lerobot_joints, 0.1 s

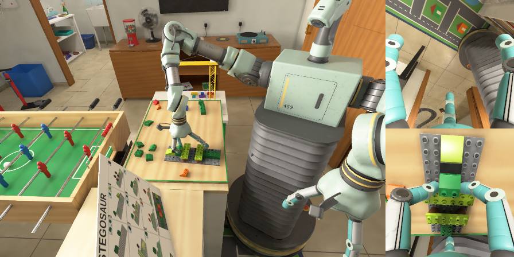R joints -36 123 3 124 -100 53 33, 335 -405 55, 1 0 -100, -100 4 -1, 92, tips 0 -25 147, 20 13 146, -98 57 126. L joints 111 26 -97 81 -110 117 -74, 529 137 261, 0 0 -100, 0 -100 0, 142, tips 0 82 147, 71 -41 147, -71 -41 147. Torso joints 291. Base. Camera 862 31 708, -64 -45 -62, -54 84 -5
{"right_j1.pos": -35.7, "right_j2.pos": 122.9, "right_j3.pos": 2.7, "right_j4.pos": 124.5, "right_j5.pos": -99.6, "right_j6.pos": 52.8, "right_j7.pos": 32.7, "right_grip.pos": 65, "right_thumb_x.pos": 0.0, "right_thumb_y.pos": -25.5, "right_thumb_z.pos": 146.5, "right_index_x.pos": 20.4, "right_index_y.pos": 12.7, "right_index_z.pos": 146.0, "right_middle_x.pos": -97.7, "right_middle_y.pos": 56.6, "right_middle_z.pos": 126.4, "left_j1.pos": 111.3, "left_j2.pos": 25.6, "left_j3.pos": -97.5, "left_j4.pos": 81.0, "left_j5.pos": -110.3, "left_j6.pos": 117.0, "left_j7.pos": -74.2, "left_grip.pos": 100, "left_thumb_x.pos": 0.0, "left_thumb_y.pos": 82.0, "left_thumb_z.pos": 146.6, "left_index_x.pos": 71.1, "left_index_y.pos": -41.0, "left_index_z.pos": 146.5, "left_middle_x.pos": -71.1, "left_middle_y.pos": -41.0, "left_middle_z.pos": 146.5, "t1.pos": 291.2, "forward.pos": 0.0, "left.pos": 0.0, "turn_left.pos": 0.0}

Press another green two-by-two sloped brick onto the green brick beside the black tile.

{"right_j1.pos": -35.9, "right_j2.pos": 122.7, "right_j3.pos": 2.7, "right_j4.pos": 124.4, "right_j5.pos": -99.6, "right_j6.pos": 52.7, "right_j7.pos": 32.6, "right_grip.pos": 76, "right_thumb_x.pos": 0.0, "right_thumb_y.pos": -40.2, "right_thumb_z.pos": 145.5, "right_index_x.pos": 29.2, "right_index_y.pos": 17.6, "right_index_z.pos": 145.6, "right_middle_x.pos": -97.2, "right_middle_y.pos": 56.7, "right_middle_z.pos": 126.8, "left_j1.pos": 111.3, "left_j2.pos": 25.6, "left_j3.pos": -97.5, "left_j4.pos": 81.1, "left_j5.pos": -110.3, "left_j6.pos": 117.0, "left_j7.pos": -74.2, "left_grip.pos": 100, "left_thumb_x.pos": 0.0, "left_thumb_y.pos": 82.0, "left_thumb_z.pos": 146.6, "left_index_x.pos": 71.1, "left_index_y.pos": -41.0, "left_index_z.pos": 146.5, "left_middle_x.pos": -71.1, "left_middle_y.pos": -41.0, "left_middle_z.pos": 146.5, "t1.pos": 291.2, "forward.pos": 0.2, "left.pos": -0.1, "turn_left.pos": 0.0}
